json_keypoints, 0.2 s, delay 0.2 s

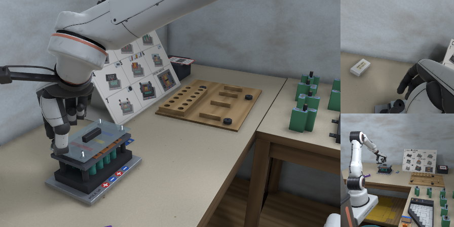R 719 145 103, 9 9 -99, 89 -46 4, 20, tips 23 35 156, 24 93 156, 9 62 104, -14 58 91, -31 56 82. Base. Camera 173 497 469, 51 -74 -44, -83 -56 0
{"arm": {"points": [708.4, 133.7, 221.6, 700.8, 153.9, 101.8, 736.7, 135.2, 103.2], "thumb": [23.3, 35.5, 155.6], "index": [24.3, 92.8, 156.2], "middle": [9.1, 61.6, 104.5], "ring": [-14.0, 58.4, 91.2], "little": [-30.7, 55.8, 81.5]}, "base": [0.0, 0.0, 0.000]}

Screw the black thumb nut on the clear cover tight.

{"arm": {"points": [685.9, 143.4, 221.0, 680.8, 161.9, 101.3, 711.8, 145.8, 102.6], "thumb": [24.3, 41.5, 154.7], "index": [23.8, 92.5, 156.0], "middle": [9.1, 61.8, 105.0], "ring": [-14.0, 57.4, 93.2], "little": [-29.7, 55.8, 83.5]}, "base": [0.1, 0.0, 0.000]}
